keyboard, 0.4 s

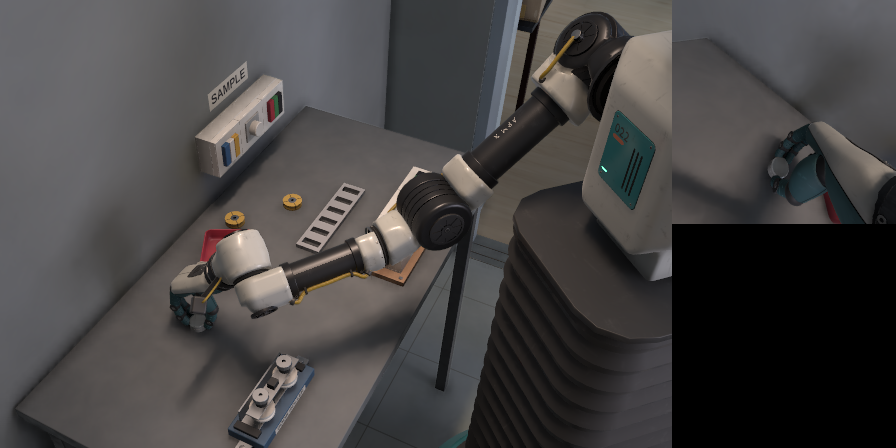R -246 1023 850, 0 100 0, -89 0 45, 24, tips 15 26 124, 25 65 126, 6 65 124, -9 41 57, -22 41 52. Base. Camera 1042, 0 68 73, 100 0 0

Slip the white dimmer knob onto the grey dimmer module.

> d34 r25 w25 x15 index -1 0 0 ring -1 1 -1
